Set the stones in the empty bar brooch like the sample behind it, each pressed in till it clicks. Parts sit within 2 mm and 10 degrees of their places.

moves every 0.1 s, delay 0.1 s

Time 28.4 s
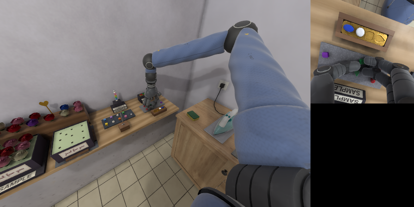C536 R494628417500600500434500424005t500484659i515513661m485510659e592507383

hold
R499497499
R499495499
R500492498
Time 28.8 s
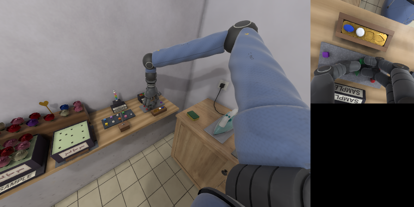C536 R494627417500600500435500424004t500484659i515514661m485508659e592507383

R500491498
R500493498
hold
hold
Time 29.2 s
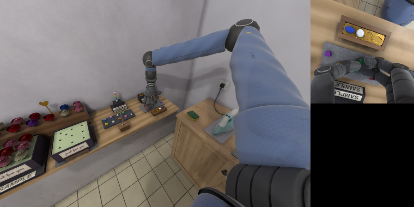C536 R494625416500600500435500424004t500484659i515514661m485508659e592506383

hold
R499487499500492500500e500492497
R500475497501484500500e502484493
R503472492501474500500e506483491
R507477487500465500500e509486491
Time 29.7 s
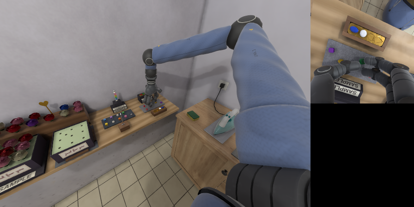C536 R494620416500600500444500417004t500484659i515514661m485508659e593502381

R511485483500461500500e513490491
R513492479500461500500e515493491
R514497477500461499500e517495491
R513499477500462499500e515497492
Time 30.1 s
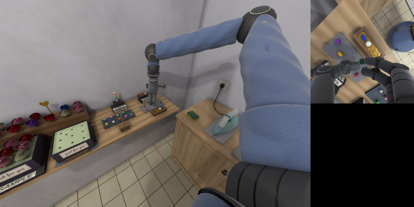C536 R499614410500600500495500400004t500484659i515514661m485508658e598496377

R512504480500468500500e515501494
R509506484500475500500
R505505491500486500500
hold
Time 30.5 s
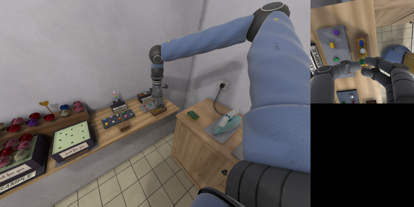C536 R504615402500600501542501409004t500484659i515514661m485508658e604495374

hold
hold
R499504498
R499509499
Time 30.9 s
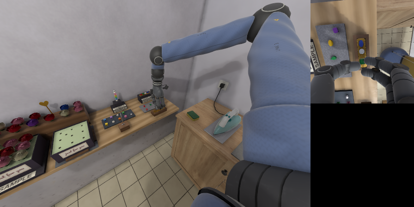C536 R504616401500600500545501411004t500484659i515514661m485508658e604496374

R500511499
R500509499
R500507499
R499506499
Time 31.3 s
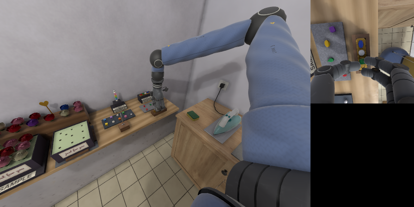C536 R504621401500600500545500411004t500484659i515514661m485508658e604498375

R499504498
R499502498t500505498i500492496
R500501499
R500502499
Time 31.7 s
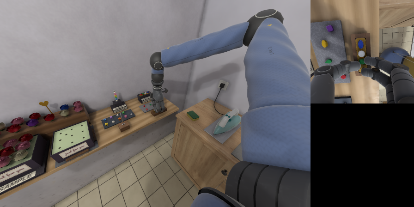C536 R504623401500600500545500411004t500484659i515513661m485508658e604500376

hold
hold
R499501499t500504498i500495498
R499500499t500501499i500498499
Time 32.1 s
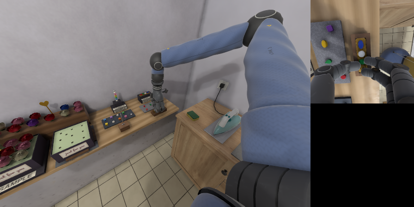C536 R504623402500600500545501411004t500484659i515514661m485508658e603500376

Rt500499500i500501500m500501500
R500498498t500497500i500502500m500503500
R500495498t500496500i500504500m500504500
R500492498t500495500i500505500m500507500e499496498
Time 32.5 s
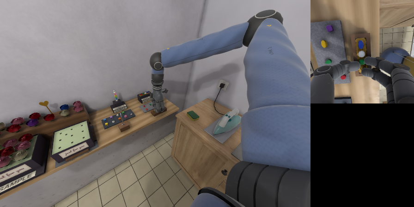C536 R504623401500600500545500411007t500483659i515515661m485510658e604500376

R503492496t500498500i500503500m500507501
R506494493
R508497491m500504501
R508500492m500502501
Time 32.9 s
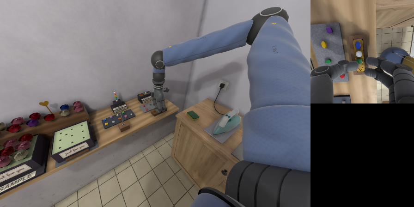C536 R507621399499600500545501411015t500480659i515518661m485517659e607498374

R505503494500500499500
R501504497
R499506499
R499508499
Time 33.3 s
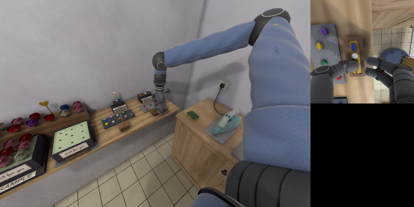C536 R508623398500600501545501411014t500481658i515518661m485518660e607499374

R500510499
R500510498
Rt500497505
R501509497t500496506
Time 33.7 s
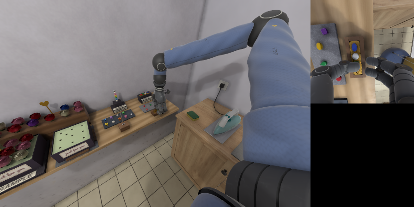C536 R508624399500600502545502411013t500483654i515518661m485518660e607500375

Rt500495507
Rt500495508
R501507497t500494509
R500496498498498499500t500493509
R497485499498493499500t500493509e497491497
R487480506499481499500t500493506e487485499
